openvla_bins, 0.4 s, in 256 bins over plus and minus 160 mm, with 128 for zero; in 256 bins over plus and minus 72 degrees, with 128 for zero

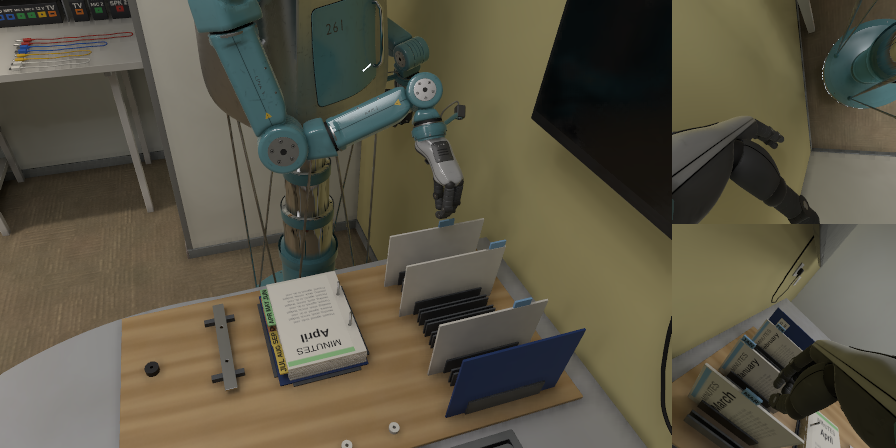R 208 -32 999, 2 78 62, 27 60 -75, 8, tips 15 35 124, 21 59 126, 4 58 125. L 138 -332 1455, -54 3 84, -64 -67 -38, 96, tips 15 12 123, 21 -106 124, 4 -106 125. Base. Camera 1592, 2 -75 -66

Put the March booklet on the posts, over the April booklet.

131 141 144 126 126 128 22 128 128 128 128 128 128 128 128 128 128 128 128 128 128 128 255 128 128 128 128 128 128 128 128 128 128 128 128
